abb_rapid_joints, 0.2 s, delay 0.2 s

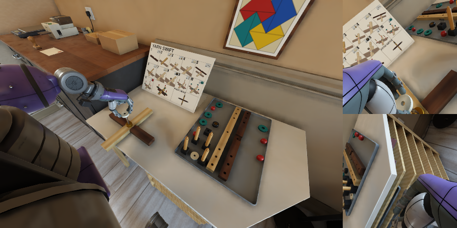R joints -32 37 -18 133 -146 5 -97, 172 -53 17, 23 96 -15, 70 -27 -66, 5, tips 15 37 124, 21 56 125, 4 56 125, -13 57 121. L joints 125 130 -107 125 88 -42 -13, 284 472 119, 0 0 -100, -100 9 0, 29, tips 16 -24 124, 24 -68 125, 6 -68 125, -10 -41 62. Torso joints 330. Base. Head 45 47. Camera 169 56 510, 48 48 -73, 71 -71 0
T_ROB_R: MoveAbsJ [-32.0,37.4,-18.1,132.9,-146.3,4.5,-96.8], vmax, fine, tool0;
T_ROB_R: g_MoveTo 4.5;
T_ROB_R: Set_thumb [14.7,36.8,124.3];
T_ROB_R: Set_index [21.3,56.4,125.4];
T_ROB_R: Set_middle [4.1,56.2,124.8];
T_ROB_R: Set_ring [-12.8,56.9,121.3];
T_ROB_L: MoveAbsJ [125.2,130.0,-107.3,125.1,87.5,-41.9,-12.7], vmax, fine, tool0;
T_ROB_L: g_MoveTo 28.7;
T_ROB_L: Set_thumb [15.7,-23.9,124.4];
T_ROB_L: Set_index [23.9,-67.7,125.2];
T_ROB_L: Set_middle [6.3,-67.5,125.1];
T_ROB_L: Set_ring [-9.9,-41.3,61.5];
Set_torso [330.1];
Set_base [0.0,0.0,0.0];
Set_head [45.1,46.9];

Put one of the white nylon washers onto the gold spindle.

T_ROB_R: Set_thumb [14.6,36.8,124.3];
T_ROB_R: Set_index [21.3,56.6,125.4];
T_ROB_R: Set_middle [3.3,56.3,125.4];
T_ROB_R: Set_ring [-12.8,56.8,121.3];
T_ROB_L: MoveAbsJ [124.8,128.6,-110.4,124.2,84.5,-39.1,-11.5], vmax, fine, tool0;
T_ROB_L: g_MoveTo 13.9;
T_ROB_L: Set_thumb [16.1,-28.5,123.5];
T_ROB_L: Set_index [23.2,-66.3,125.3];
T_ROB_L: Set_middle [6.3,-65.2,124.4];
T_ROB_L: Set_ring [-9.9,-41.3,61.4];
Set_base [0.1,0.0,0.0];
